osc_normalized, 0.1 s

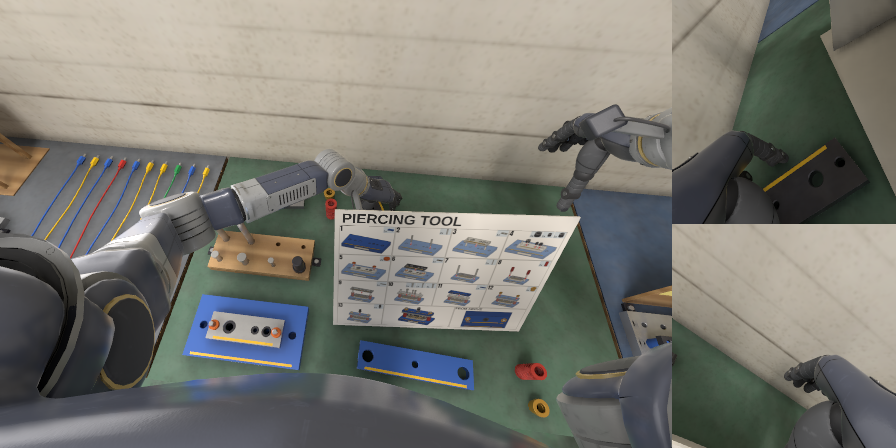R 432 -301 326, 0 0 -100, 100 0 0, 96, tips 15 -12 123, 21 106 124, 4 106 125, -13 107 122, -28 104 102. L 502 -45 18, 0 0 -100, -41 91 0, 85, tips 15 2 125, 23 -95 127, 6 -100 125, -10 -41 66, -22 -39 60. Base. Head 8 62. Camera 98 8 694, 46 7 -88, 14 -99 0

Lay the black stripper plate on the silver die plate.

[0.000, 0.000, 0.000, 0.000, 0.000, 0.000, -1.00, 0.000, 0.000, 0.000, 0.000, 0.000, 0.000, 0.000, 0.000, 0.000, 0.000, 0.000, 0.000, 0.000, 0.000, 0.000, 0.000, 0.000, 0.000, 0.000, 0.000, 0.000, -0.68, 0.000, 0.000, 0.000, 0.000, -0.014, -0.004, 0.000, 0.012, 0.000, 0.000, 0.000, 0.000, 0.000, 0.000, 0.000, 0.000, 0.000, 0.000, 0.000, 0.000]
